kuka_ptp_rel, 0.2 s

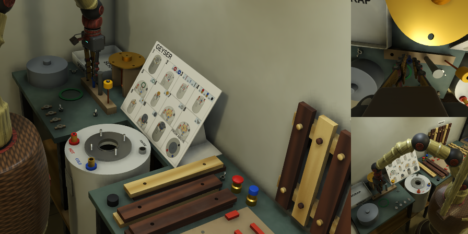R joints -45 32 30 75 0 44 30, 494 464 86, 0 0 -100, 26 -97 0, 17. Torso joints 266. Base. Camera 5 -1181 986, 40 75 -54, 90 -43 7

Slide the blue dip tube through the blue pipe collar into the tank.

PTP_REL {A1 -0.02, A2 -1.48, A3 -0.75, A4 0.47, A5 0.01, A6 1.81, A7 0.01}
GRIP(12.3)
